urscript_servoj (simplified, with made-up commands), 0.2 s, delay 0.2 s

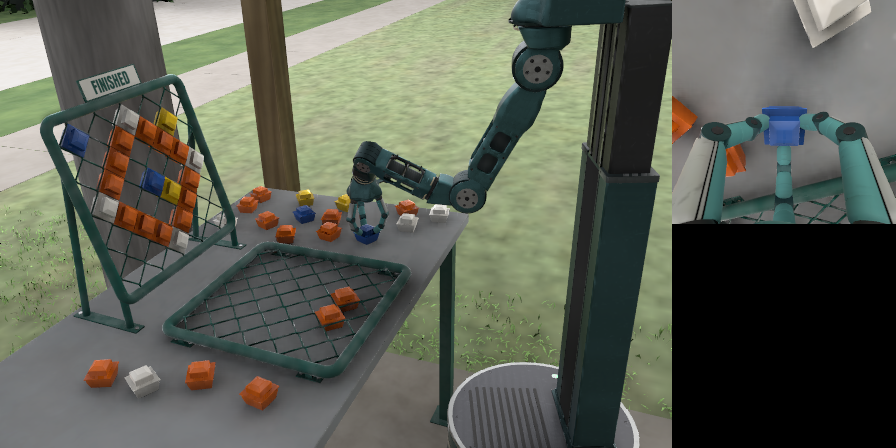R joints 7 19 98 -36 -95 -126, 490 -118 43, 0 0 -100, -32 95 0, 39, tips 0 -28 153, 25 14 153, -23 13 152. Torso joints 645. Base. Camera 335 1429 803, 14 -89 -43, -99 -12 -7
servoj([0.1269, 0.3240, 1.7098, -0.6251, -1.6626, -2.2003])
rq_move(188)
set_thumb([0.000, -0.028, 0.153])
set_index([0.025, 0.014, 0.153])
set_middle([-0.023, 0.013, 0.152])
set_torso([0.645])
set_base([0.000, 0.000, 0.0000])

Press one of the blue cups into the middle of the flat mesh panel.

servoj([0.1265, 0.3333, 1.7409, -0.6263, -1.6955, -2.2238])
rq_move(220)
set_thumb([0.000, -0.010, 0.145])
set_index([0.004, 0.003, 0.143])
set_middle([-0.003, 0.002, 0.143])
